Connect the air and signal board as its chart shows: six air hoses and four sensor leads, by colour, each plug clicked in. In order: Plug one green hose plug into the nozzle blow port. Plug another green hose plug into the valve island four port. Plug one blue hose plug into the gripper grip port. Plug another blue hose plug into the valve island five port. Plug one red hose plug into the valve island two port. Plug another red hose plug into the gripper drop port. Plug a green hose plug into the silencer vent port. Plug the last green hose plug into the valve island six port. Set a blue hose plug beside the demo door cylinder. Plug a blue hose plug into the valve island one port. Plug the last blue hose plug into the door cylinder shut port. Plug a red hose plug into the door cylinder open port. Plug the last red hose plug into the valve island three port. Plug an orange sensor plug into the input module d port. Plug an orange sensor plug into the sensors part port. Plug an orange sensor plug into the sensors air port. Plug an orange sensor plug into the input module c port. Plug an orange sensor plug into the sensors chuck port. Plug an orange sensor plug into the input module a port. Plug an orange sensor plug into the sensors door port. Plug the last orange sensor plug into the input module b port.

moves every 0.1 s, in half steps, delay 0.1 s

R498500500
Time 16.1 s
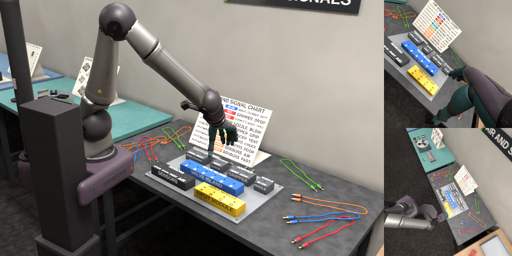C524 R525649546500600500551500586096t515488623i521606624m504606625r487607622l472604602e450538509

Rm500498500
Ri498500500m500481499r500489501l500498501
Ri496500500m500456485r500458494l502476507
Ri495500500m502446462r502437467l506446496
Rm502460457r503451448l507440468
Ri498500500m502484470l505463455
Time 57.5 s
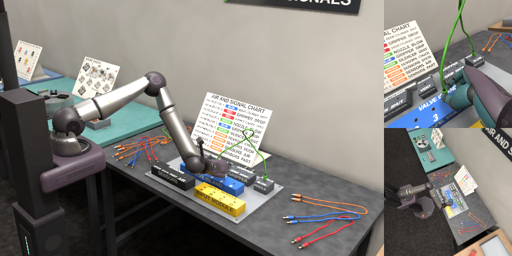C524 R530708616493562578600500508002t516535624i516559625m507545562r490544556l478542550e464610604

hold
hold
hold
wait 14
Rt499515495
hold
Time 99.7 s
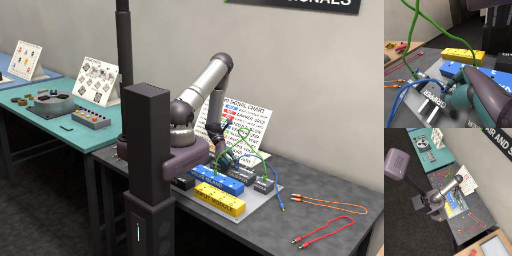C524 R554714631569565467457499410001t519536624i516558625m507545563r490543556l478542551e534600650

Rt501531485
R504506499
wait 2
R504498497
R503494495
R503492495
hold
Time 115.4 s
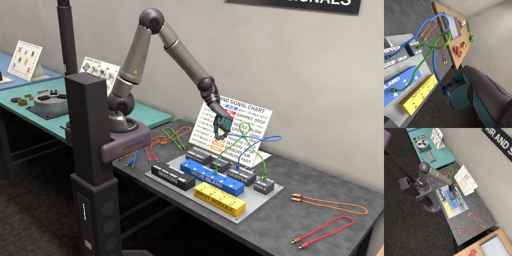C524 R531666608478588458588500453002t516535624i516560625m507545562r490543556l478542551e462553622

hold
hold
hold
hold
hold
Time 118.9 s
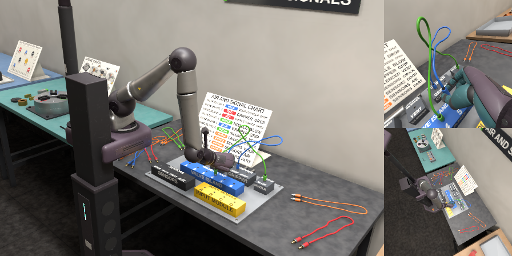C524 R540698608514561578598501482002t516536624i516560625m507545563r490543556l478542551e493583582

R498548500
hold
R498512500
hold
hold
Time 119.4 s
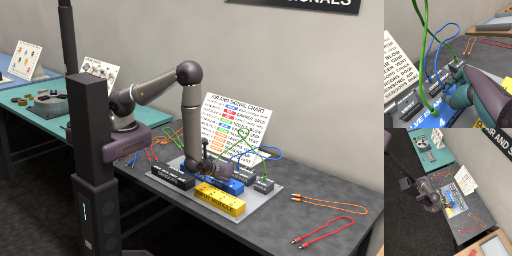C524 R540708608514561578598500482002t516536624i516561625m507545563r490543556l478542551e498592579

hold
hold
hold
hold
hold
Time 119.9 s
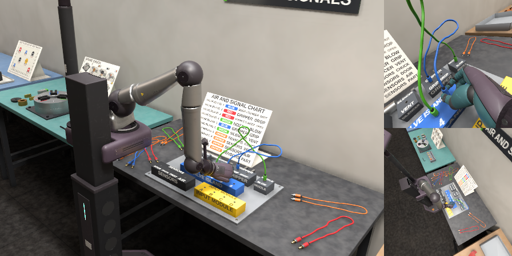C524 R540708608514562578598500482002t516536624i516561625m507545563r490543556l478542551e498592579

hold
hold
hold
hold
hold
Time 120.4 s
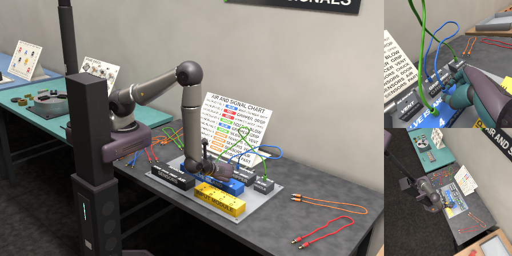C524 R540708608514562578598500482002t516536624i516561625m507545563r490543556l478542551e498592579

hold
hold
hold
hold
hold
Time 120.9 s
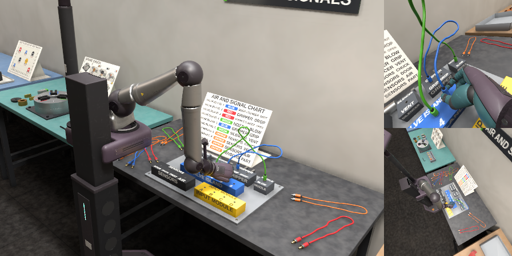C524 R540708608514562578598500482002t516536624i516561625m507545563r490543556l478542551e498592579

hold
hold
hold
hold
hold
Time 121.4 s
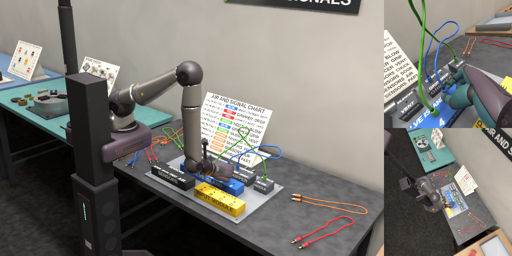C524 R540708608514562578598500482002t516536624i516561625m507545563r490543556l478542551e498592579

hold
hold
hold
hold
hold
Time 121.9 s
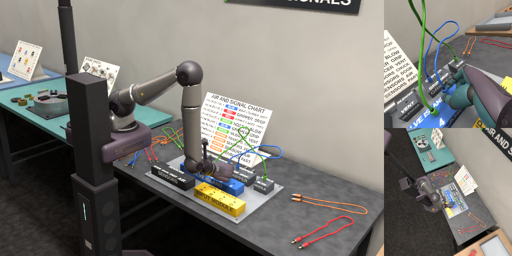C524 R540708608514562578598500482002t516536624i516561625m507545563r490543556l478542551e498592579

hold
hold
hold
hold
hold
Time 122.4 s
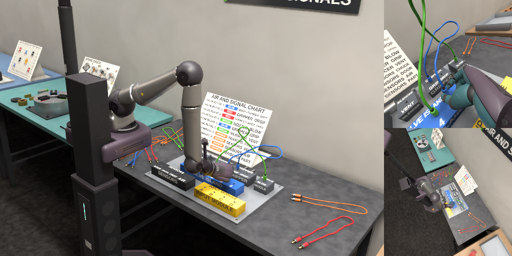C524 R540708608514562578598500482002t516536624i516561625m507545563r490543556l478542551e498592579

hold
hold
hold
hold
hold
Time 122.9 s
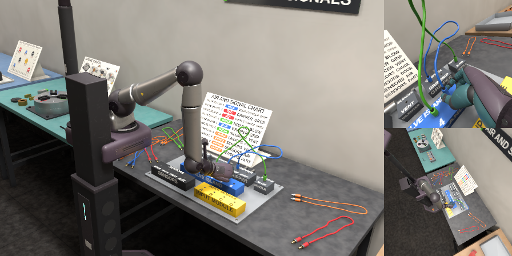C524 R540708608514562578598500482002t516536624i516561625m507545563r490543556l478542551e498592579

hold
hold
hold
hold
hold
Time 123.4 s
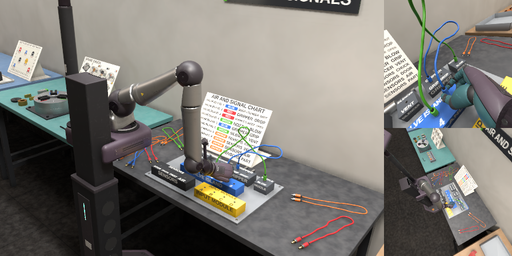C524 R540708608514562578598500482002t516536624i516561625m507545563r490543556l478542551e498592579

hold
hold
hold
hold
hold
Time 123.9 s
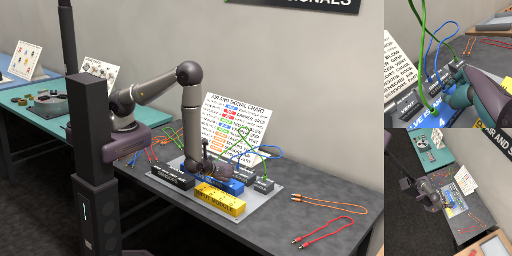C524 R540708608514562578598500482002t516536624i516561625m507545563r490543556l478542551e498592579

Rt499512496
hold
hold
hold
hold
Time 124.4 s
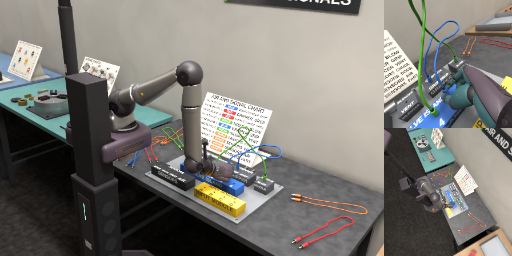C524 R540708608514562578598500482002t515536624i516561625m507545563r490543556l478542551e498592579

hold
hold
hold
hold
hold
